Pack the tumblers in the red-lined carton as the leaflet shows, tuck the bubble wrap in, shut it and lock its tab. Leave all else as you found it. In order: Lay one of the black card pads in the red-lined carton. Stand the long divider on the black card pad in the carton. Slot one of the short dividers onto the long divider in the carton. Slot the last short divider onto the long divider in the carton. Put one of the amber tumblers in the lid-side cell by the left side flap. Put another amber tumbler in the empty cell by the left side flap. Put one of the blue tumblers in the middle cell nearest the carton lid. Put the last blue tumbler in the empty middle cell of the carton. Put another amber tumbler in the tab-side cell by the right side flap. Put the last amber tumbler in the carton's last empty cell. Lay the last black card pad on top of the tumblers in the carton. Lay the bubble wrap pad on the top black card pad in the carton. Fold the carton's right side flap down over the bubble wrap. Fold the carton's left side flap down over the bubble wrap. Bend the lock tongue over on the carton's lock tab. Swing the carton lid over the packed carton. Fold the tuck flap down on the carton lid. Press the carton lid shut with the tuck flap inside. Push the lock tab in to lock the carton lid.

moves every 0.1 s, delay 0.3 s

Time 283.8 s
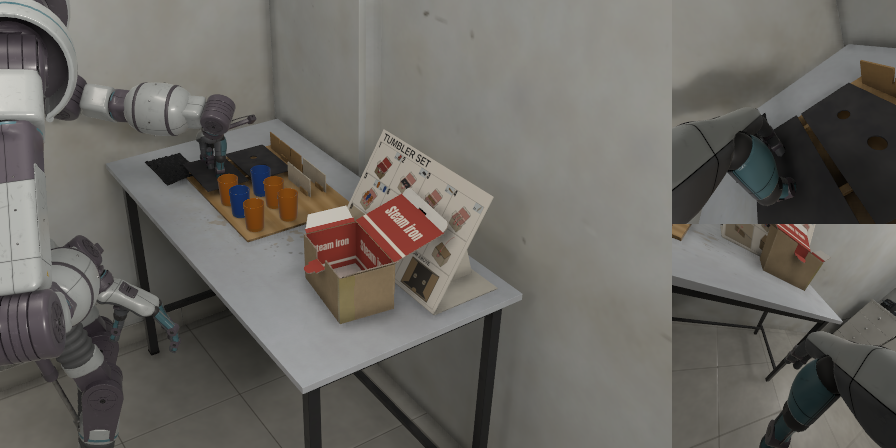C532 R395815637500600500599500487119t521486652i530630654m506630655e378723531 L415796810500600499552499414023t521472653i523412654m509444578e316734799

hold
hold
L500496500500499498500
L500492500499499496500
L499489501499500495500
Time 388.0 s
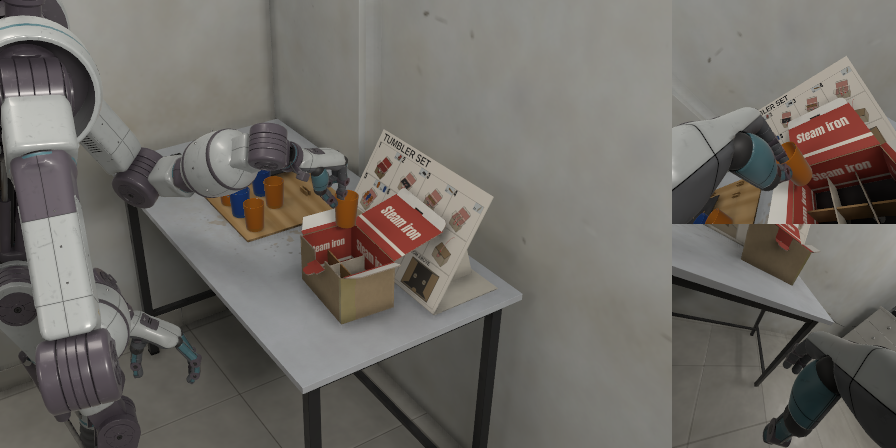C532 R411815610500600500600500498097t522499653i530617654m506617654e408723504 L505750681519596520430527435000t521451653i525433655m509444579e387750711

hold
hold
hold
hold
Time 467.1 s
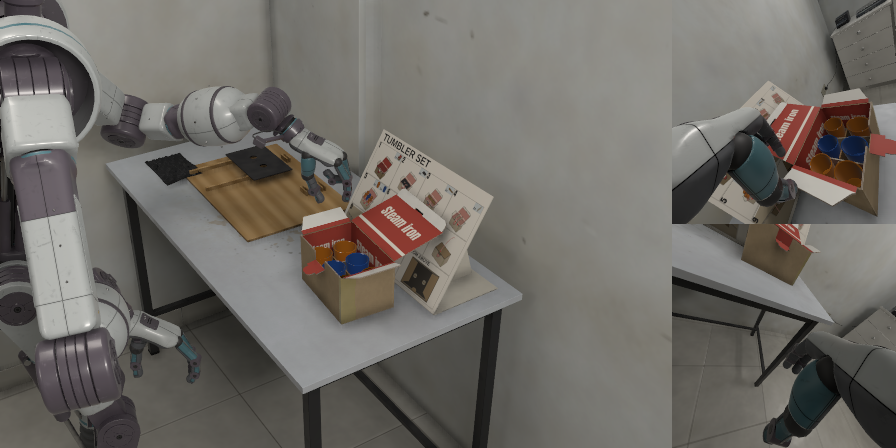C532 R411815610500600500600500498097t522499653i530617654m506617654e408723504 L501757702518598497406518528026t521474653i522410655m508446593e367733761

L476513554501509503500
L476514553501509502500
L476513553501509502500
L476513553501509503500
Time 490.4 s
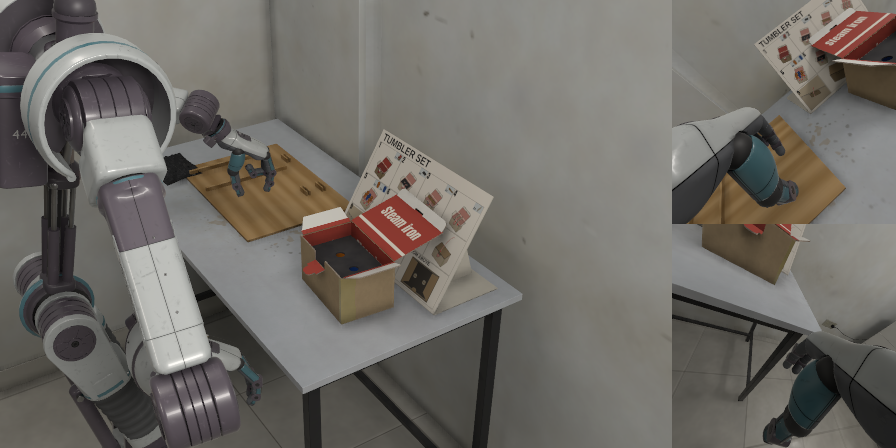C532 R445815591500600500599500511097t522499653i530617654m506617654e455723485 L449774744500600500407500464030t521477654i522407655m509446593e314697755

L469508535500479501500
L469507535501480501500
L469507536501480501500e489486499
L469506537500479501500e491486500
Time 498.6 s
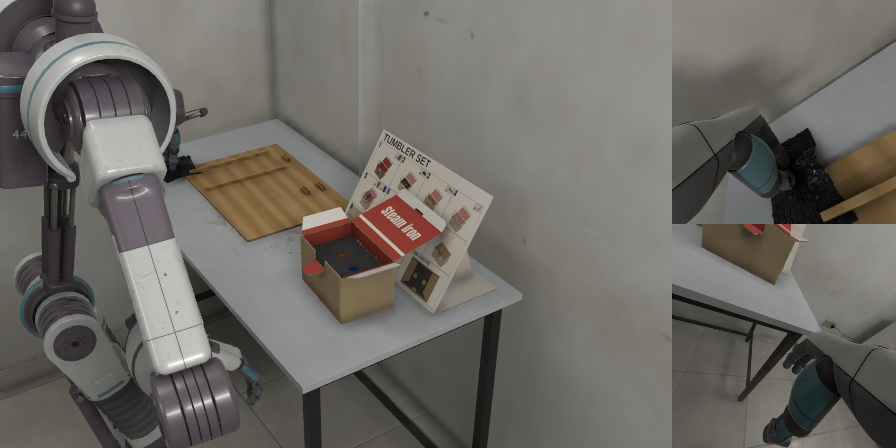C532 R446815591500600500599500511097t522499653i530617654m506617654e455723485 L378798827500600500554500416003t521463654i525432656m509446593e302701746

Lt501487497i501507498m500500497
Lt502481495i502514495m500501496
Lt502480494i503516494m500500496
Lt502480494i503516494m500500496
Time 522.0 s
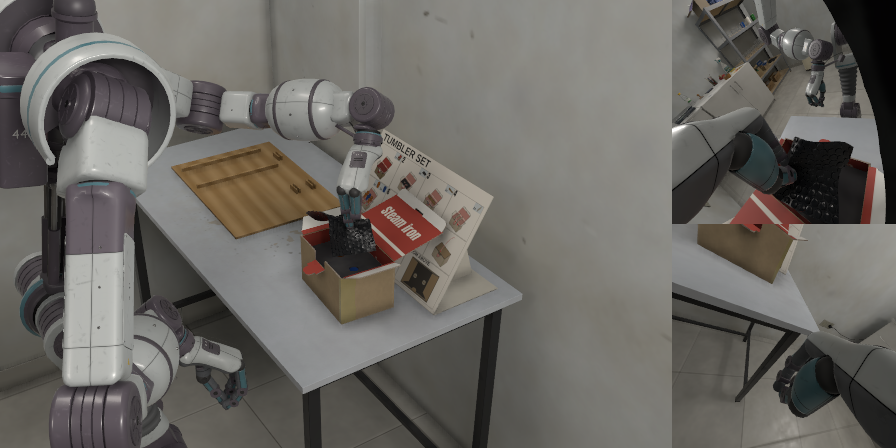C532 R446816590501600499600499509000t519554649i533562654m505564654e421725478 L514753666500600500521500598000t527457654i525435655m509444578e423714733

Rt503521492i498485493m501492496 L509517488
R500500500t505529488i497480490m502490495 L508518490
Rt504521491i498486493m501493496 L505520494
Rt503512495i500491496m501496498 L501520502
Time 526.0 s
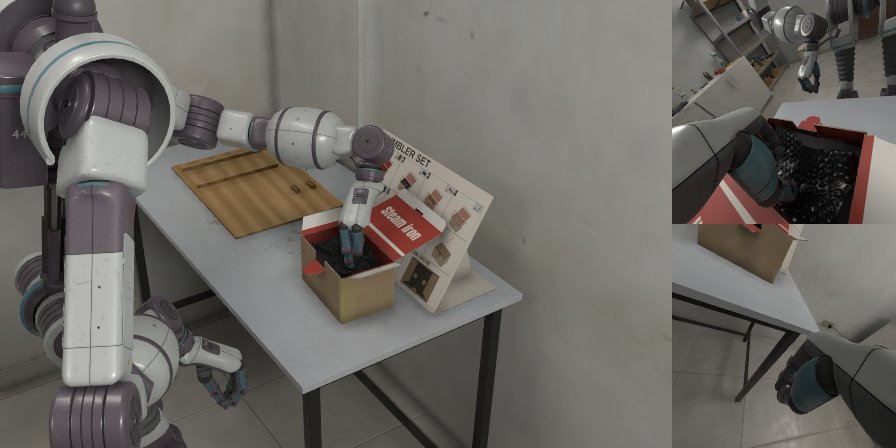C532 R446816590501600499600499509000t520553652i529564654m506561653e421725477 L515777668500600500521500598029t521476653i522407654m509446592e421721728

Rt500497500i500501500
Rm500502501 Li500499501
L500498500500497500500t500501501
Rt502513496i499492497m501496498 L500493500500491500500
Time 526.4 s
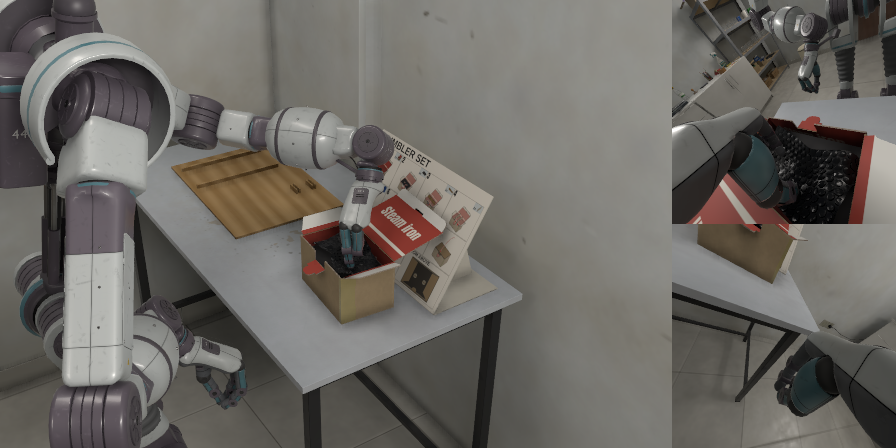C532 R446816590501600499600499509000t520551651i531564654m505562653e421725477 L515777668500600500521500598030t522478653i522407654m509446593e421721728

Rt504524490i499484493m501492496 L500489500500486500500
Rt504528487i498481491m501490495 L500486501499483500500t500499500
Rt503519491i498487494m500494497 L499486501499481500500i500501499
Rt502511495i499492496m500497498 L499485500500481500500
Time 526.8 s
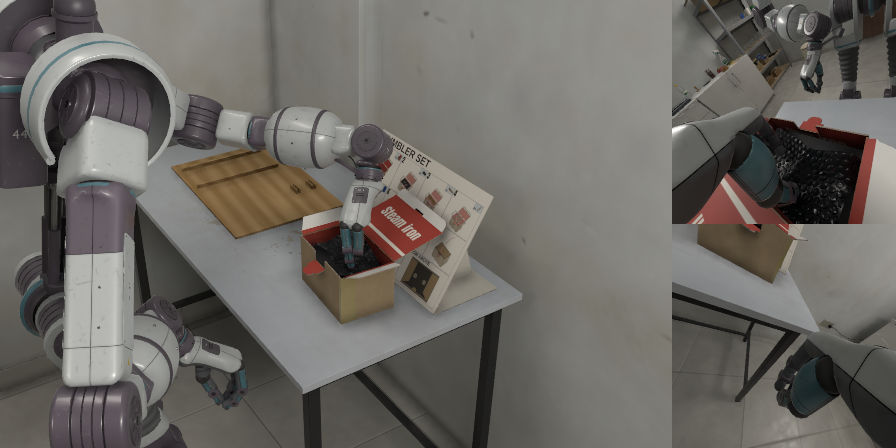C532 R446816590501600499600499509000t520549651i531564654m505564654e421725477 L515776668500600500518500598032t522479653i522406655m509446593e420722728

Rt502503498i501496499m500499500 L500484499500481499500
Rt500496501i499502501m500502501 L500485500500481499500e484501510
Rt500494501i499503501m500502501 L500485500499481500500
Rt500495501i500502501m500502501 L500485499500481500500
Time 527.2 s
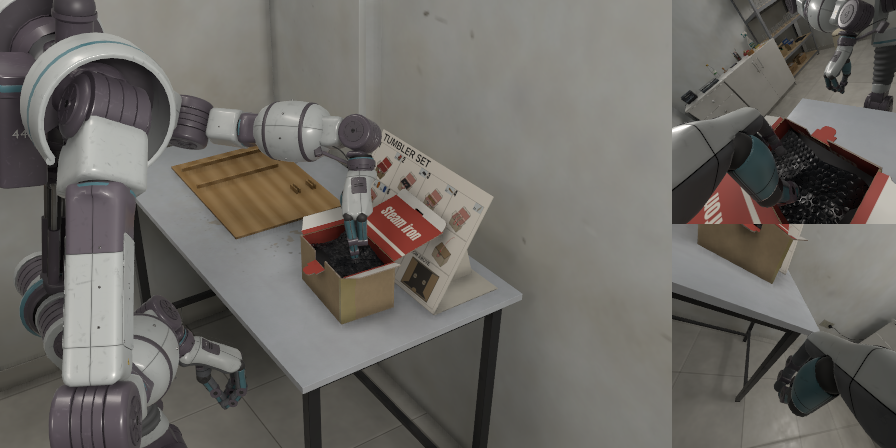C532 R446816590501600499600499509000t520554650i533562653m505561653e421725477 L515770668499600500491500600031t522478654i522407654m509446593e413723732

Rt500497501 L503485492500482500500
Rt501506498i499496498m500498499 L507487482500484499500
Rt503519494i498487494m501494497 L514490469500489499500
Rt505529488i498480491m501490495 L518494458
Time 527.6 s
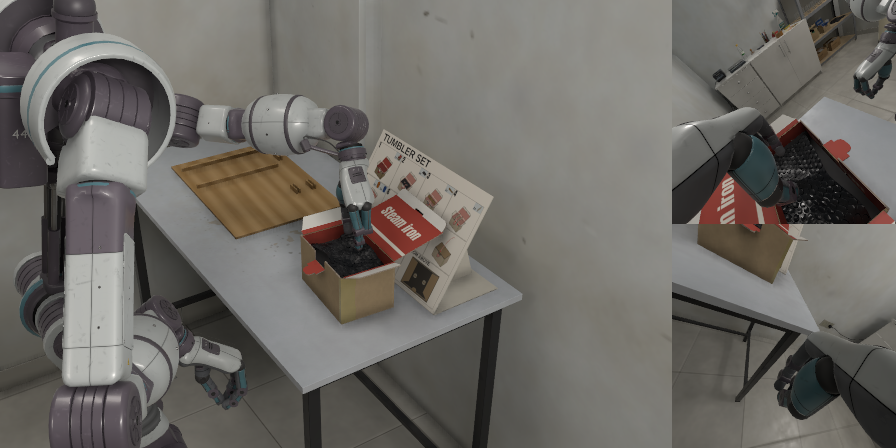C532 R446816590501600499600499509000t520549651i532565655m505563654e421725477 L515764668499600500465500594031t522478654i522407654m509446593e408724735

Rt504523490i499484493m501493496 L522497451500499500500
Rt504515494i502488495m500496498 L522499449
Rt503507497i503493497m500498499 L518510459
Rt501498500i497502500m500501500 L510526475
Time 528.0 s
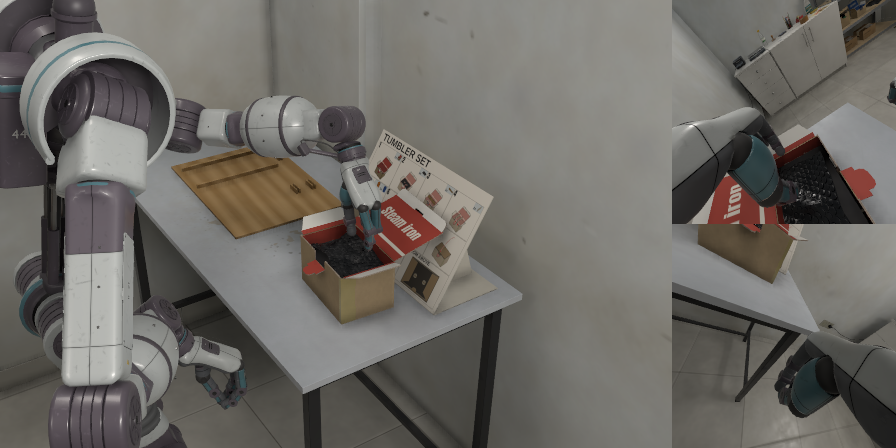C532 R446816590501600499600499509000t519553650i528564654m506562653e421725478 L520759657500600500450500587031t522478654i522407654m509446593e412726730

Rt500493502i499504502m500502501 L501530495
Rt501493502 L495517510
L492498517
Rt501505499i499495498m500498499 L490487517
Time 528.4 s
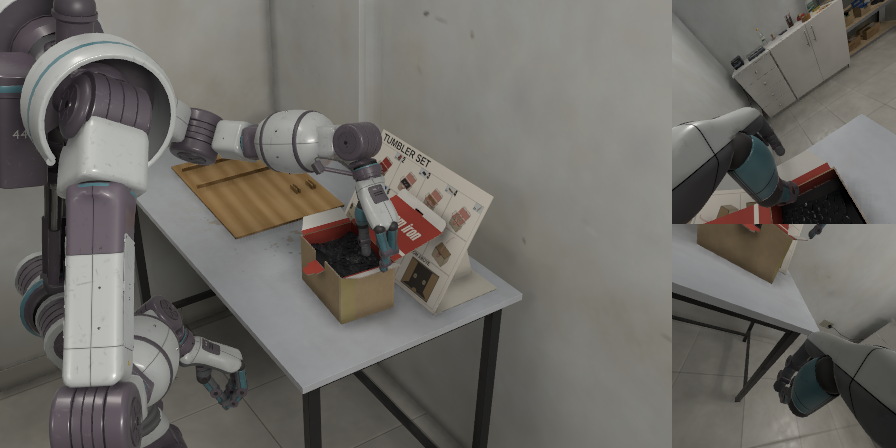C532 R446816589501600499600499509000t519554649i532563654m505563654e421725478 L527764640499600500450499587031t522478654i522407654m509446593e421728719

Rt503519493i499487494m501494497 L490484518
Rt504529487i498480490m501490495 L490488520
Rt504523490i498484492m501493496 L489497521
Rt503514494i501489495m501496498 L489503520
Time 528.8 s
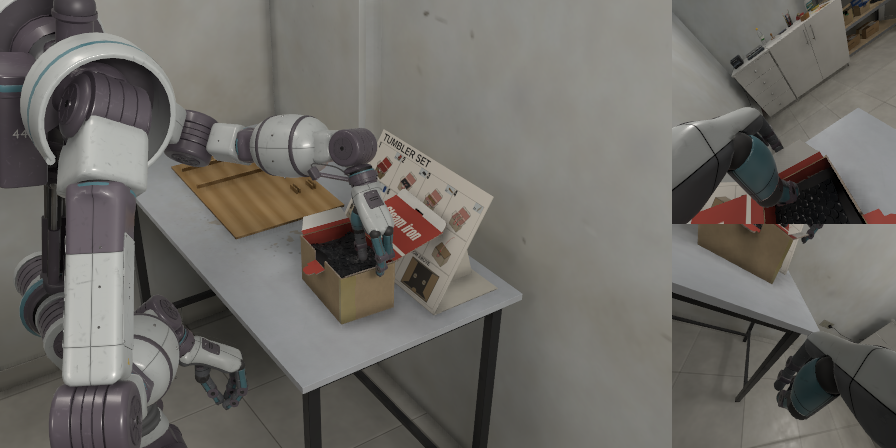C532 R446816590501600499600499509000t520548651i532565655m505564654e421725478 L525766644500600500450500587031t522478654i522407654m509446593e417729722

Rt503507497i503493497m501499499 L490509518
Rt501498500i497502501m500501500 L492513514
Rt500492502i498505502m500502501 L495515510
Ri499504502 L497516507
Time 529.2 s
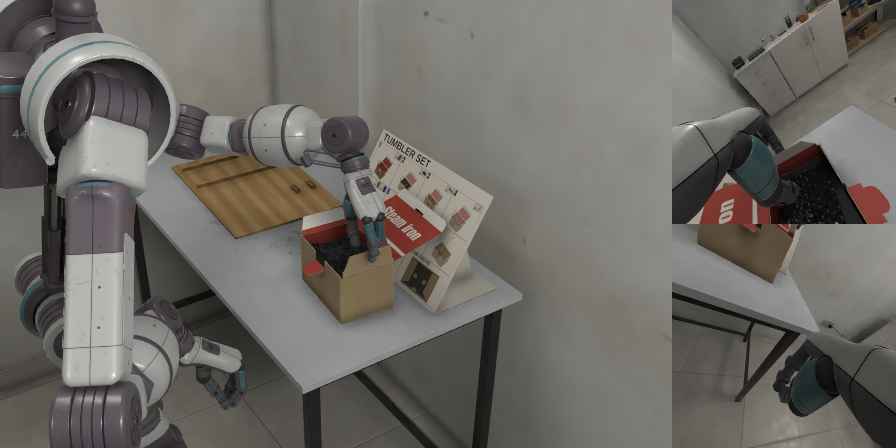C532 R446816590501600499600499509000t519555649i533561653m505561653e421725477 L520763652500600500450500587031t522478654i522407654m509446593e412727728

L498516505
Rt501504499i500496498m500498499 L498515503i500500501
Rt503518494i499486494m501494497 L499511502
Rt505529488i498480490m501490495
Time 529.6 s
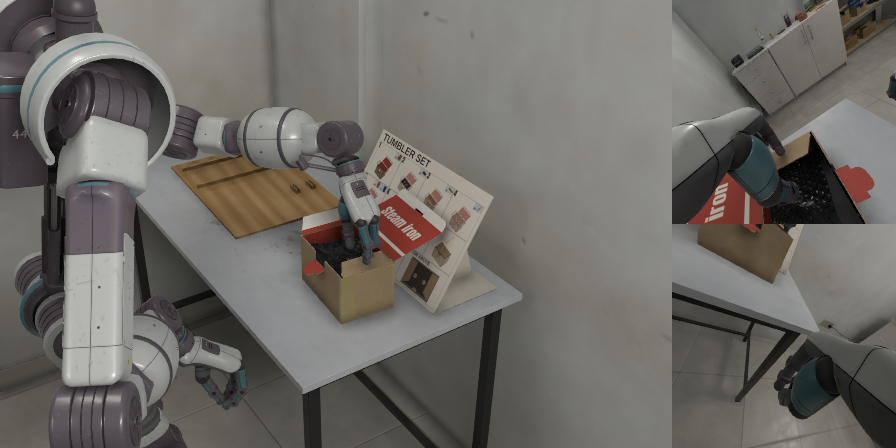C532 R446816590501600499600499509000t519550650i532565655m505564654e421725477 L517768658500600500450500587031t522478654i522407654m509446593e408729729

Rt504523490i498485493m501492496 L500497501i499500500
Rt504514494i501489495m500495497 L498491503
Rt504507497i504493498m501498499 L497483506
Rt501498500i497502501m500501500 L496477508
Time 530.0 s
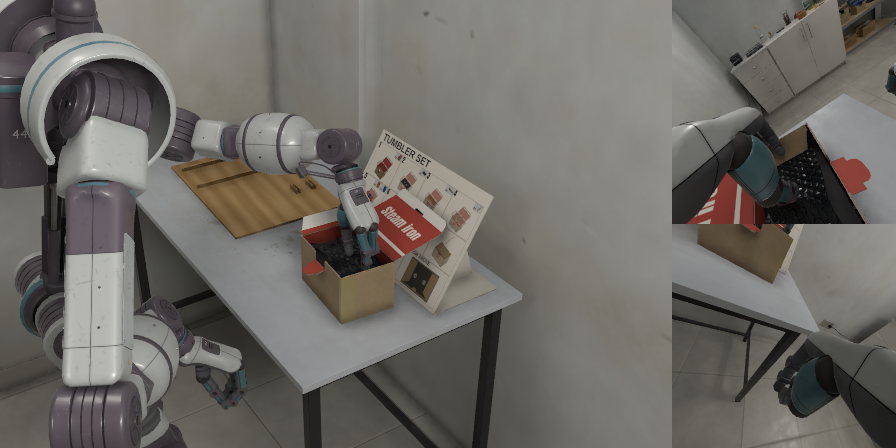C532 R446816590501600499600499509000t518554649i529562654m505562653e421725477 L517773659500600500450500587031t522478654i522407655m509446593e406730729

Rt500492502i499505502m500502501 L496477508
L496482506i500500499
L498490503
Rt501505499i499496498m500498499
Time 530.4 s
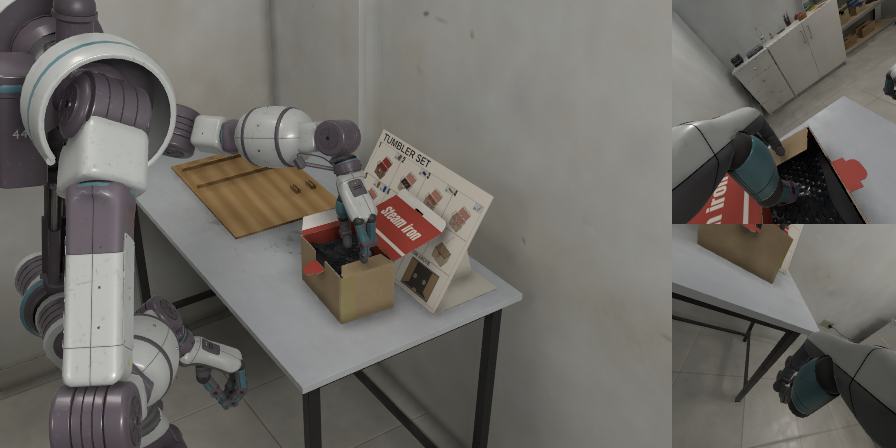C532 R446816590501600499600499509000t519554649i532562654m505563654e421725477 L516767661500600500450500587031t522478654i521407655m509446593e406728731

Rt503519493i498487494m501494497 L500499500
Rt505529488i498480491m501490495
Rt504523490i498485493m501493496
Rt504514494i503489495m501496498
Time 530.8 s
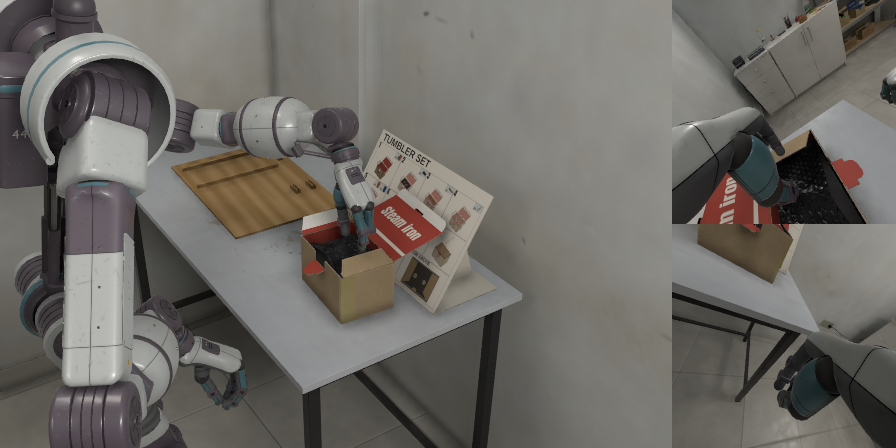C532 R446816590501600499600499509000t519549650i532564655m505564654e421725477 L515762662500600500450500587031t522478654i522407654m509446593e406726733

Rt504507497i505493497m501498499
Rt501498500i499500500m501501500
Rt500493502i499504502m500502501
Rm500502501
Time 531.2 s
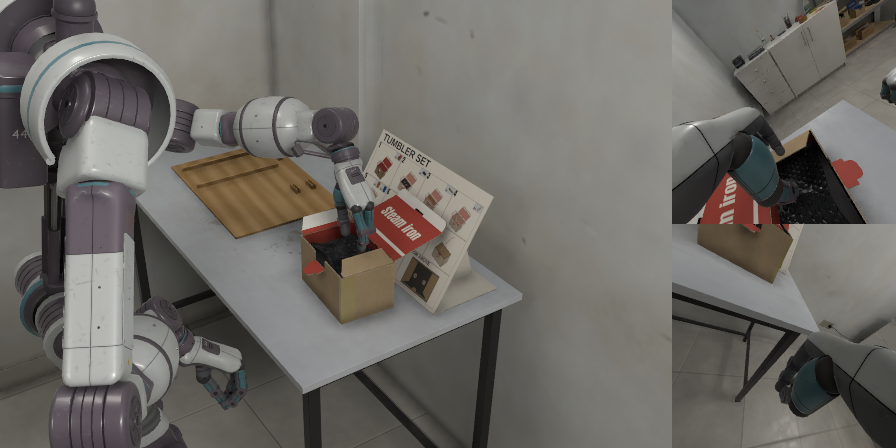C532 R446816590501600499600499509000t519555649i532562653m504562653e421725477 L515762662500600500450500587031t522478654i522407654m509446593e406726733

hold
Rt501506498i499494498m500498499 L499500502
Rt503520493i498486494m501493497 L495499509
Rt505529488i498480490m501490495 L490499519
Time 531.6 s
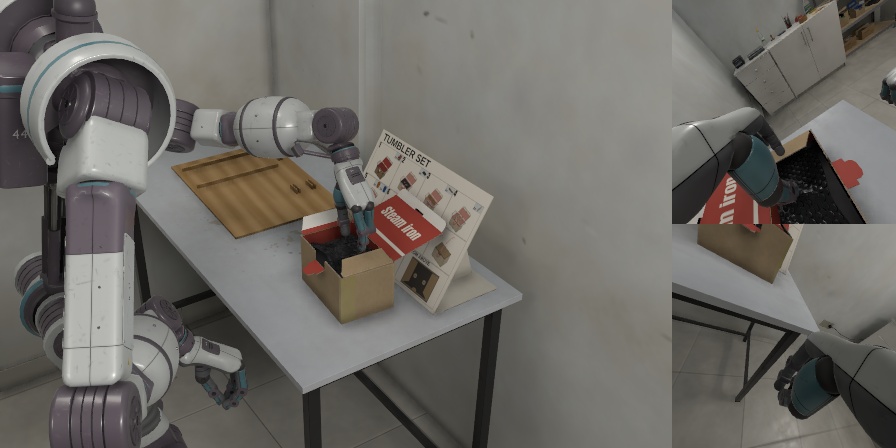C532 R446816590501600499600499509000t519550650i532566655m505564654e421725477 L515762662500600500450500587031t522478654i522407654m509446593e406726733

Rt504522490i498484492m501492496 L483498533
Rt504514494i503489495m501496498 L477497543
Rt504506497i504493498m501498499 L473497551
Rt501498500i498501500m501500500 L473498551
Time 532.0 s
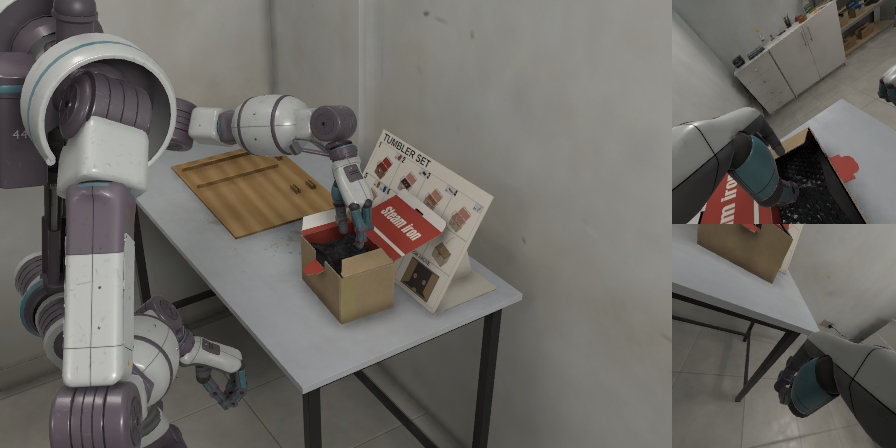C532 R446816590501600499600499509000t518554649i528563654m505562653e421725477 L513761666500600500450500587031t522478654i522407654m509446593e403726736

Rt500492502i498505502m500502501 L476505547
L481513537
L490524518
Rt501505499i500496498m500498499 L500525500
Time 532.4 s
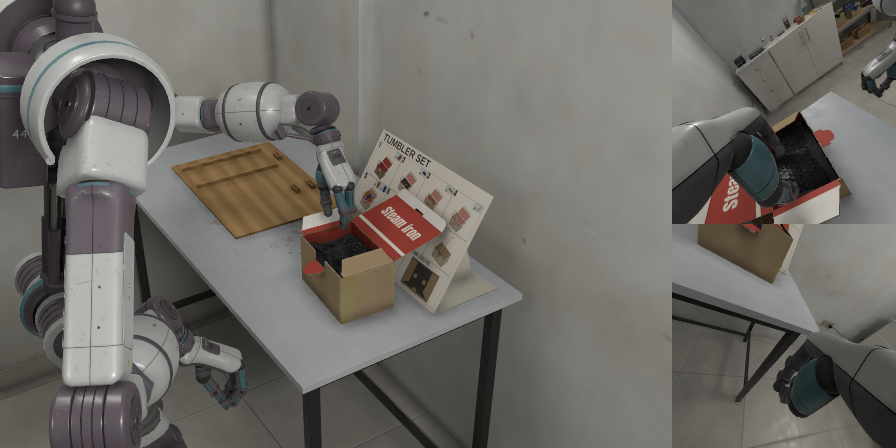C532 R446816590501600499600499509000t519554649i532562654m505563654e421725477 L503760684500600500450500587031t522478654i522407654m509446593e389722745

Rt503519494i499486494m501494497 L507509487
Rt505529488i498480491m501490495 L510488483
Rt504522490i498484493m501492496 L512480480e517496499
Rt504514494i502488495m501495497 L510488478
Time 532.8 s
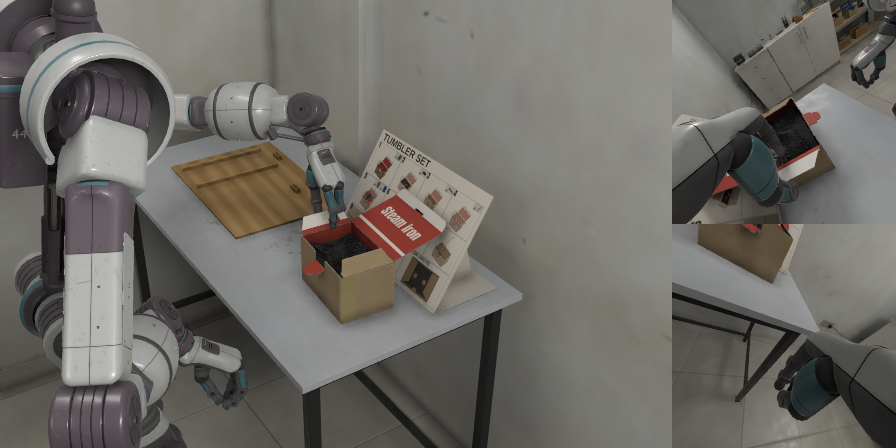C532 R446816590501600499600499509000t519549650i532565655m505564654e421725477 L498768693500600499450500587031t522478654i522407654m509446593e382722747

Rt504506497i504493497m501498499 L511497478
Rt501497501i497503501m500501500 L511503480
Rt500491502i498505502m500502501 L510510483
Ri500504502 L508513485
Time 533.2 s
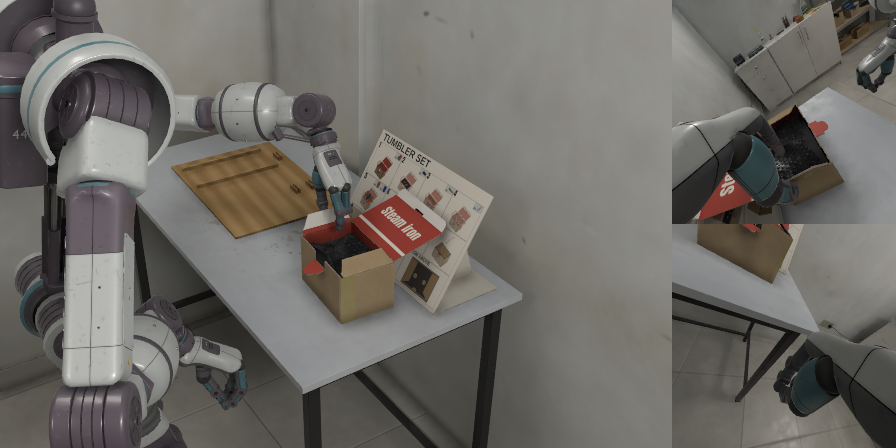C532 R446816590501600499600499509000t519557648i534559653m505562653e421725478 L503763686500600500450500587031t522478654i522407654m509446593e388722746

L505517490
Rt501504499i499496498m500498499 L504517493
Rt503519494i498487494m501494497 L502516496
Rt505529488i498480490m501490495 L501513497
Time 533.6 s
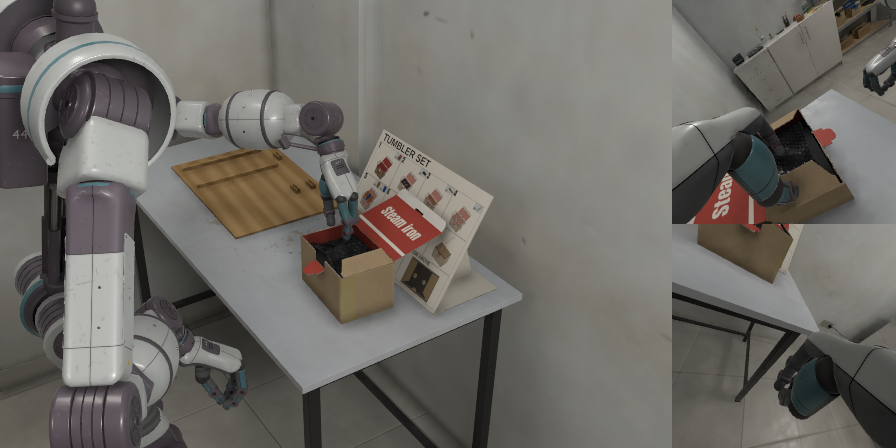C532 R446816590501600499600499509000t519550650i532565655m505564654e421725478 L507766679499600500450500587031t522478654i522407654m509446593e393724741

Rt504523491i498485493m501492496 L500508499
Rt504514494i502489495m501495497 L501502499
Rt504507497i505493498m501498499 L502494498
Rt501498500i499500500m500501500 L502487496
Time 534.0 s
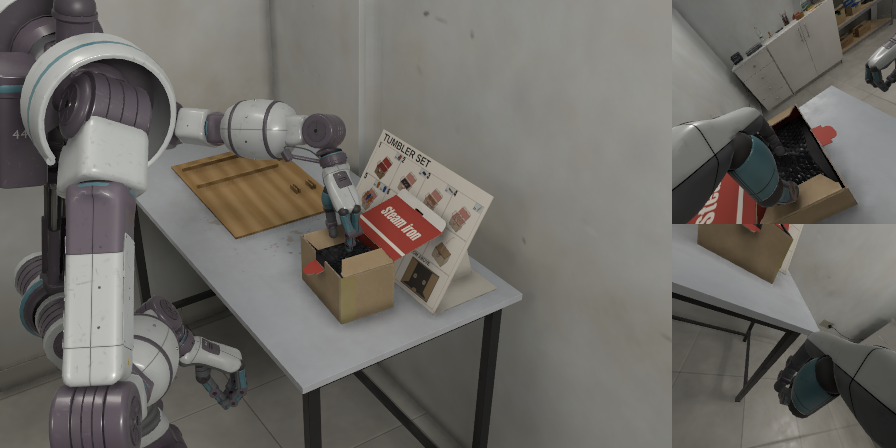C532 R446816590501600499600499509000t518554649i528563654m505562653e421725477 L508772676500600500450500587031t522478654i522407654m509446593e394727739

Rt500493502i499504502m500502501 L503479494
L504476492
Ri500502501 L504479492
Rt501505499i500495498m500498499 L503485494
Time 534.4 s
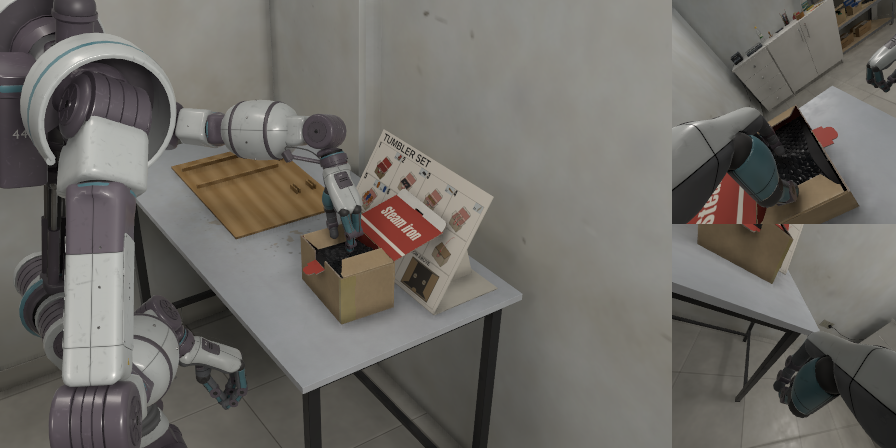C532 R446816590501600499600499509000t519554649i532563654m505563654e421725477 L508771676500600500450500587031t522478654i522407654m509446593e395726739

Rt503518493i499486494m501494497
Rt505529488i498480490m501490495
Rt504523490i498485493m501492496
Rt504514494i502489495m500495497
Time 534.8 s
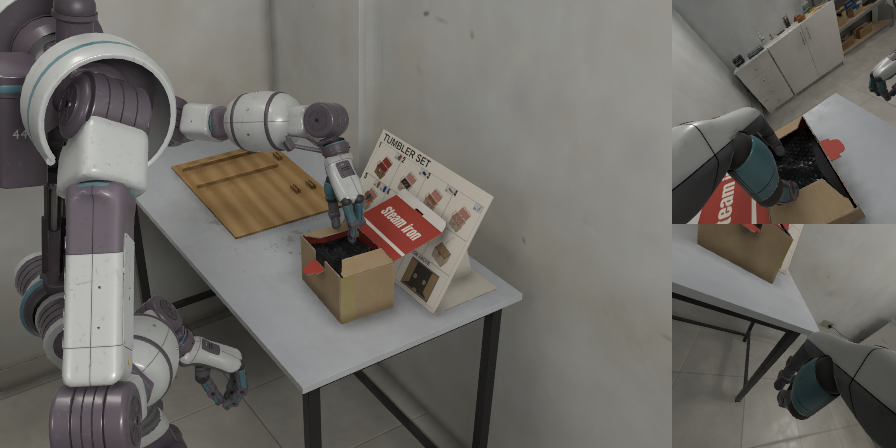C532 R446816590501600499600499509000t519549651i532565655m505564654e421725477 L510763673500600500450500587031t522478654i522407654m509446593e398725739

Rt504507497i504493498m501498499
Rt501497500i497502501m501500500
Rt500492502i498505502m500502501
Ri500504501
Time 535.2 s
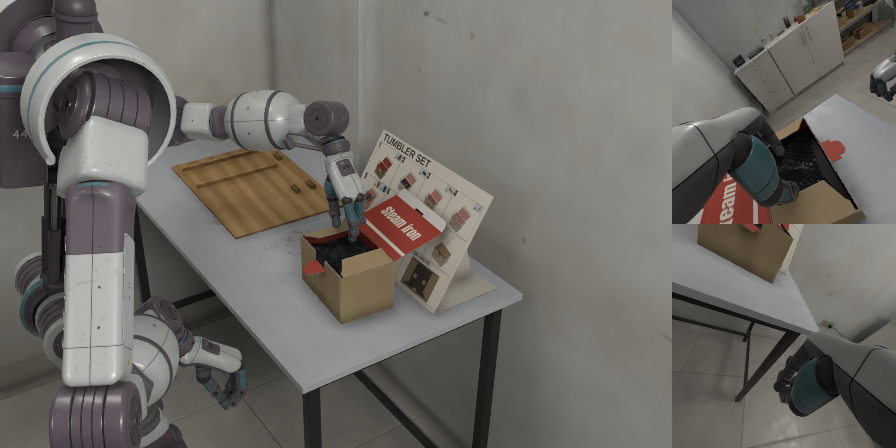C532 R446816590501600499600499509000t519556649i534560653m505563654e421725477 L510762673500600500450500587031t522478654i522407654m509446593e398724739

hold
Rt501505499i500496498m500498499
Rt503518494i498487495m501494497
Rt505529488i497480491m501490495 Le501494505
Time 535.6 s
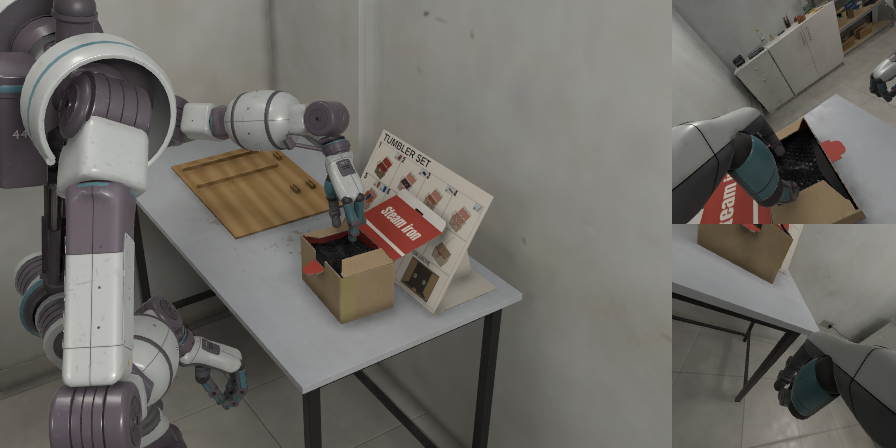C532 R446816590501600499600499509000t519550650i532565655m505564654e421725477 L510762673500600500450500587031t522478654i522407654m509446593e398724739

Rt504522490i498484493m501492496 Le503485513
Rt504514494i501489495m501495498 Le504478518
Rt503506497i501494497m501498499 Le505477518
Rt501497501i497503501m501500500 Le505476517
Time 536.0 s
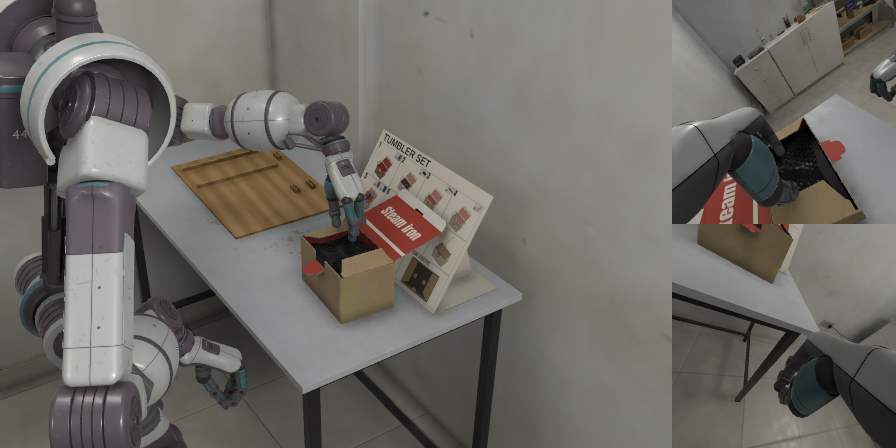C532 R446816590501600499600499509000t518554649i529563654m505562653e421725477 L510762672500600500450500587031t522478654i522407654m509446593e398724740

Rt500491503i499505503m500502501 Le505476516
Ri500504502 L499495500499499499500t499496500i500502501e503480514
Rt500493502 L498487499499498499500t499494500i500504501e499487510
Rt501503499i499496498m500499499 L496484497499494497500
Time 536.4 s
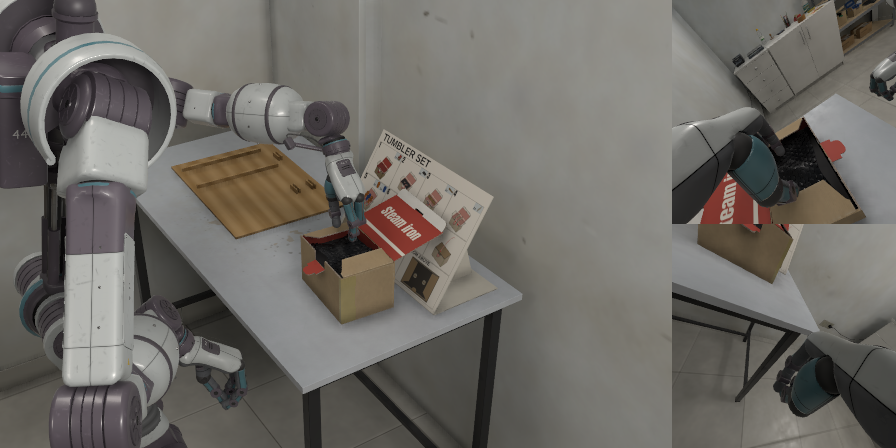C532 R446816590501600499600499509000t519556648i532561653m505563654e421725477 L510762673500600500450500587031t522478654i522407654m509446593e400715747

Rt503517493i499491495m501494497 L492487495498488494500t500497499i500503499
Rt504528487i499486492m501490495 L488495493497484491500t501492498i501509498m500500498
Rt503521491i499489494m501493497 L487500493497483490500t500499500i500502500m499500500
Rt502510496i497497498m501497498 L488502493497483490500m500500501
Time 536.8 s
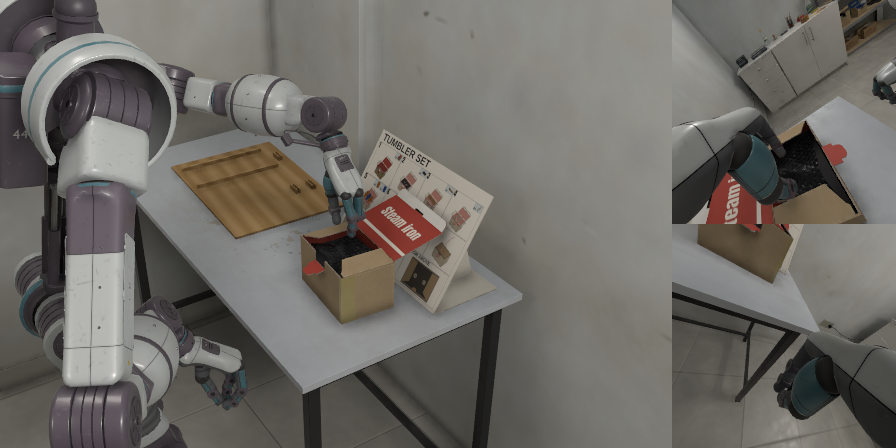C532 R446816590501600499600499509000t519548651i531561654m505564654e421725477 L509758672502600500447501585024t521473654i522410655m509446593e400709751

Rt500498501i497505502m501499500 L489504492497482491500
Rt499491503i498507503m500501501 L489504491497482490500
Rt499488503i500506503m500501501 L489504491498482490500
Ri501506503 L488504492498483490500
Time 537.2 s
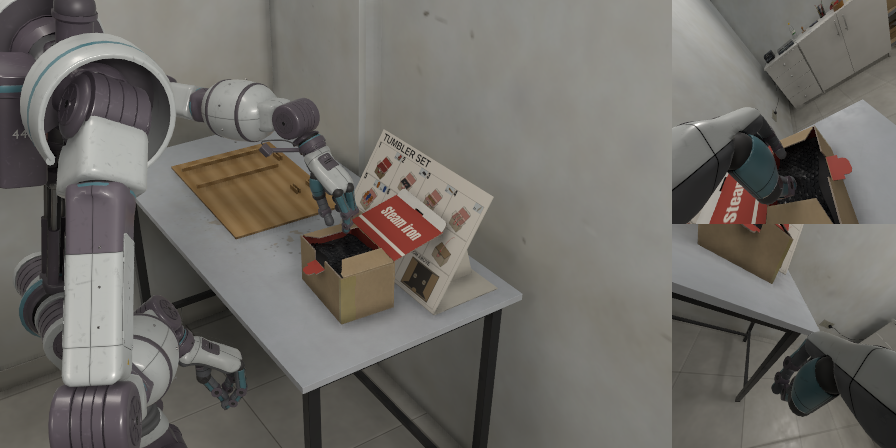C532 R446816590501600499600499509000t520559647i535556651m505562654e421725477 L506757670513599498432510572019t521469653i522414654m508446592e387714752

Rm500502500 L488503492498483490500
Rt501502499i499496498m500499499 L488504492498482490500
Rt503517495i498487494m500494497 L489505491498482490500
Rt505528489i496480490m501490495 L489505491498482490500
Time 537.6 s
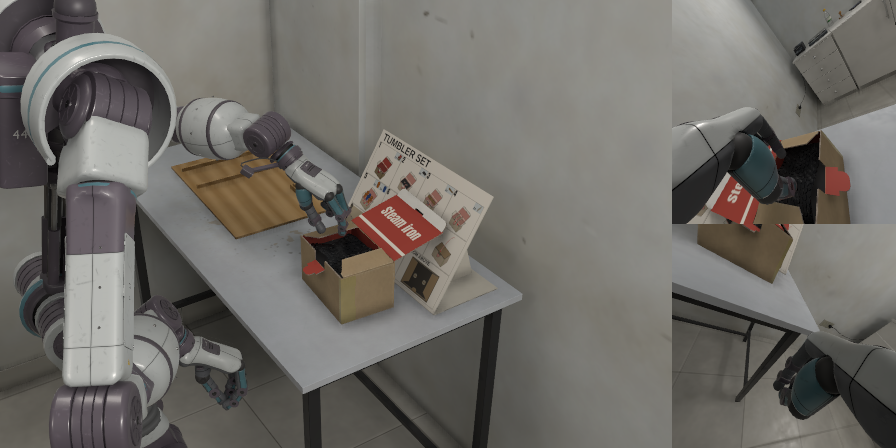C532 R446816590501600499600499509000t519550649i533566656m505564655e421725477 L501758666527596499417524551021t521471653i522413655m509446593e373726746

Rt504523491i498486493m501492496 L489505491498482490500
Rt503514495i500490496m501495498 L489505491498481490500e465535444
Rt502506498i500495498m501497499 L489505491499481491500e466532439
Rt500496501i497504502m501500500 L489505492499481491500
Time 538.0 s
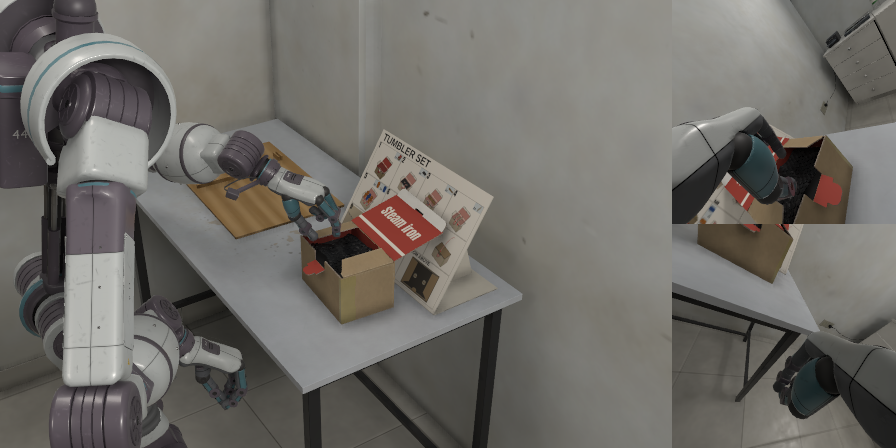C532 R446816590501600499600499509000t518555648i531561654m505562653e421725477 L497760663539592503412537529021t521471653i522413655m509446593e359740731

Rt500490503i499507503m500502501 L489505491499482491500
Rt500491502 L489506491499482490500
Rt500492502 L490505491499481490500
Rt501502500i499497499m500498499 L490508491498481491500
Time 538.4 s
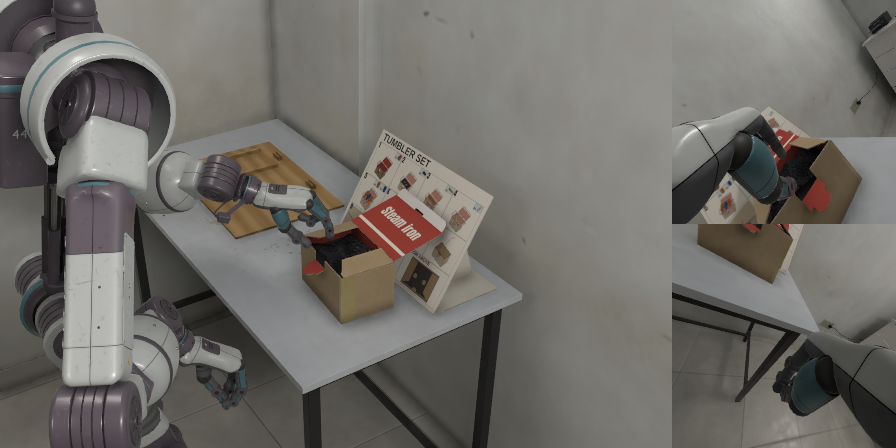C532 R446816590501600499600499509000t518557648i533560653m505564654e421725477 L493761660549587510413549505021t521471653i522413655m509446593e345752709

Rt503517494i498488494m501494496 L489511491499481491500e475507425
Rt505528488i497480490m501490494 L490519491499482491500e479502437
Rt504523490i498485492m501492496 L492528492499484492500e484499449
Rt504514494i502489495m501495498 L495531494499489494500e493499475
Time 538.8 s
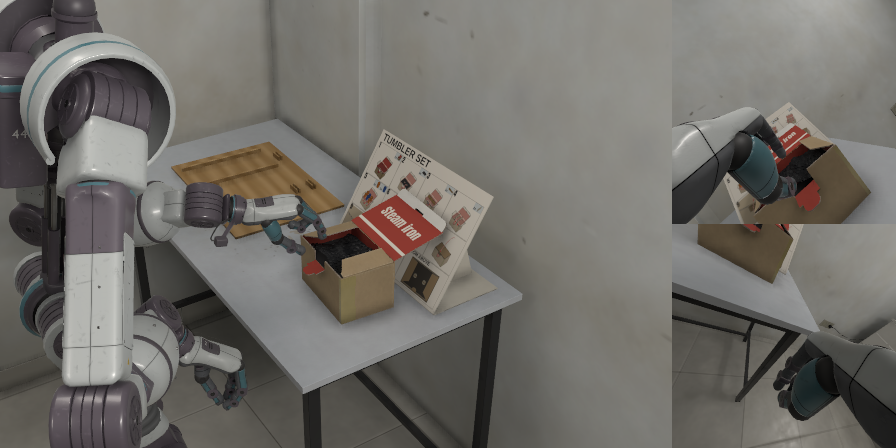C532 R446816590501600499600499509000t518549650i533564655m505565655e421725477 L489762657556580520421559483021t521471653i522413655m509446593e332759679

Rt504507497i503494498m501497499 L497528496500494497500e499499497
Rt501496501i497505502m500499500 L499520499e501500505
Rt500490503i499508503m500502501 L500509500
hold
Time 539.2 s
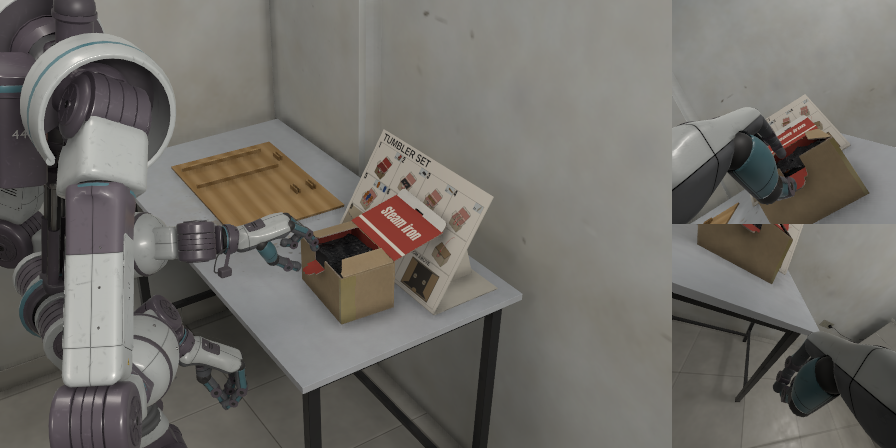C532 R446816590501600499600499509000t519559648i535557652m504563654e421725478 L486771654559575530433566466021t521471653i522413655m509446593e325760660

Rt500491502i501505502
Rt501497502i499501501
Rt502511497i498492497m501496498
Rt504524491i498483492m501491495
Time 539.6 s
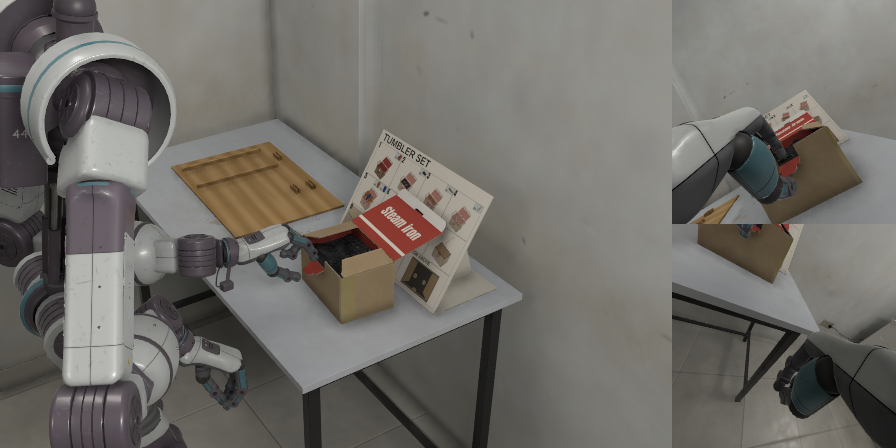C532 R446816590501600499600499509000t518554649i533563654m504564655e421725478 L486776654560574531435567465021t521471653i522413655m509446593e325760661

Rt505528487i498480490m501490494
Rt503519492i497488494m501493496
Rt503509496i500493497m501496498
Rt504502499i505497499m501498499
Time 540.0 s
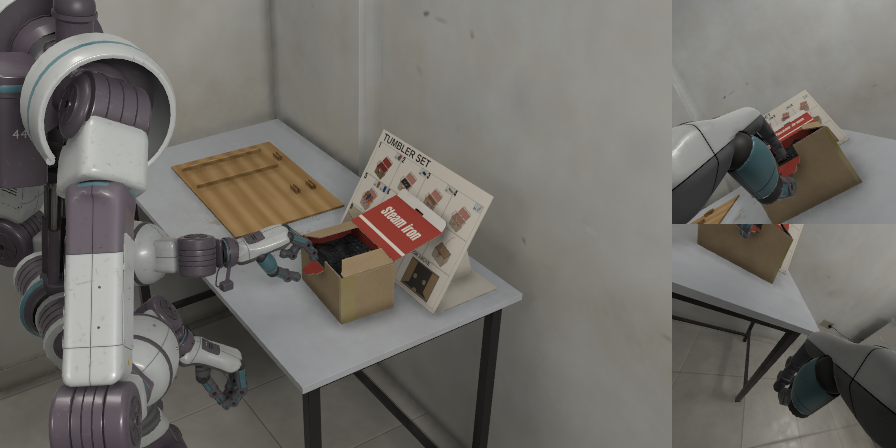C532 R446816590501600499600499509000t519554649i533561654m505563654e421725477 L486776654559574531434567465021t521471653i522413655m509446593e325760661

Rt501494502i500503502m500501501 L501501501t500497500i500503500
Rt500492502i500505502m500502501 L506506502502500498500t500494500i501506500
L512511503503500495500t500491500i501509500
L512509504503500495500t500490500i501510500
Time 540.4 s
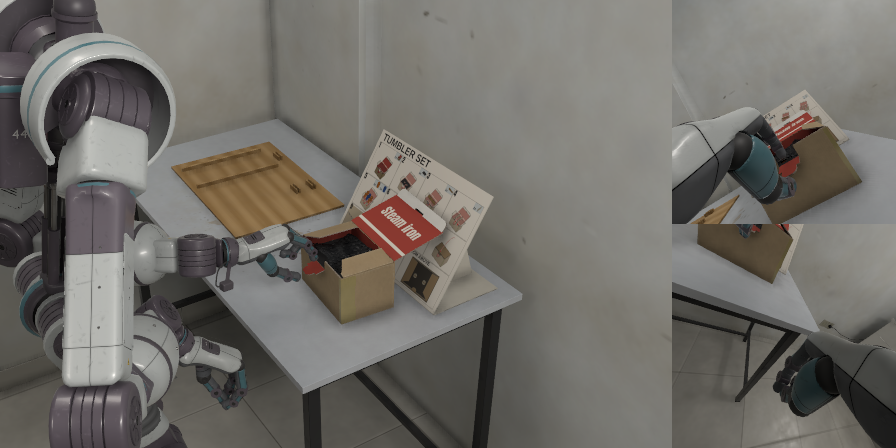C532 R446816590501600499600499509000t518556648i533560653m505563654e421725477 L486776654559574531434567465021t521471653i522413655m509446593e325760661

Rt502510497i499493497m501496498 L509503504502500495500t500489500i501508500
Rt504523492i498484493m501491496 L505498503t500495500i501506500
Rt505527488i497481491m501490495 Lt500496500i500499500
Rt503517493i497489495m501493497 L499499499500500501500t501496498i501506498m500500499
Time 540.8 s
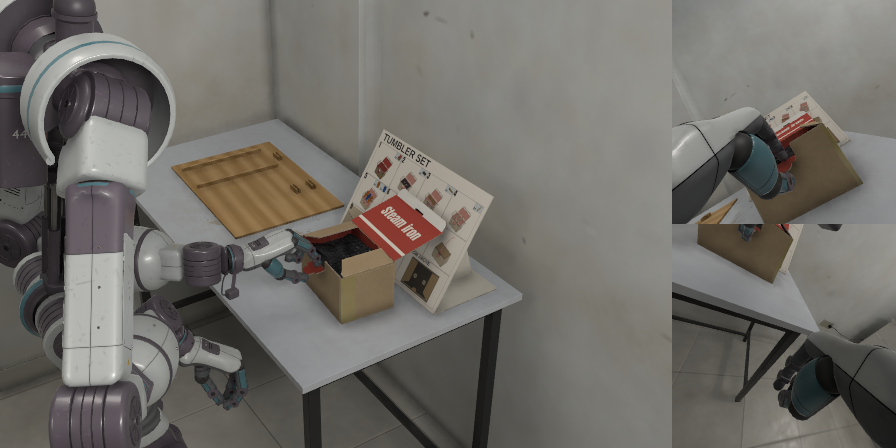C532 R446816590501600499600499509000t518549650i533565655m505565655e421725477 L489779655563570533438571467008t521462654i523422655m509446593e328760662

Rt503508496i500493497m501496498 L498499498499500502500t501495498m500500497
Rt505501499i505497499m501498499 L498498499497500506500t500494498i501508498m500501496
Rt501493501i500503501m500501500 L498497500494500511500m500500496e504502497
Rt500491503i500506503m500502501 L499496500492500515500t500496499m500500496e513503508
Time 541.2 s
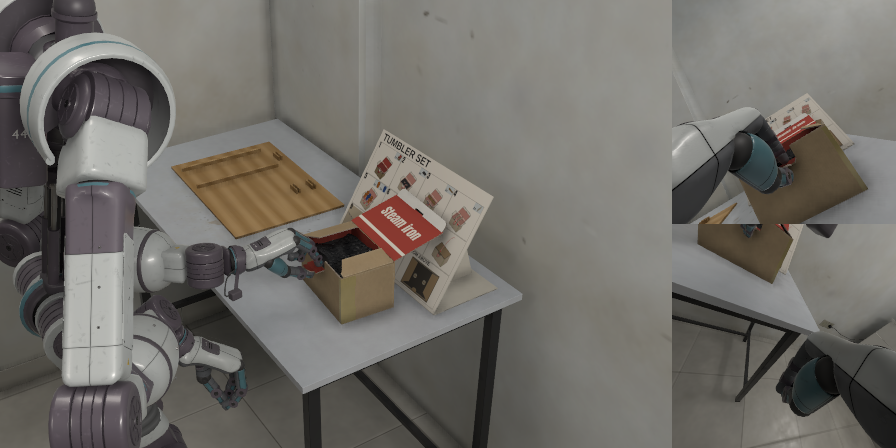C532 R446816590501600499600499509000t515557648i527561653m504564654e421725478 L490778655564569534439573468000t521456653i524426655m509446593e329760662

L500496500491500517500t500498500i501506499e521505519
Ri500502501 L502495501490500518500e527505517
Rt502510497i499491496m501496498 L504496501490500518500e530506510
Rt504523491i498483492m501491496 L506495502490501518500t500496499i500505499e537505514
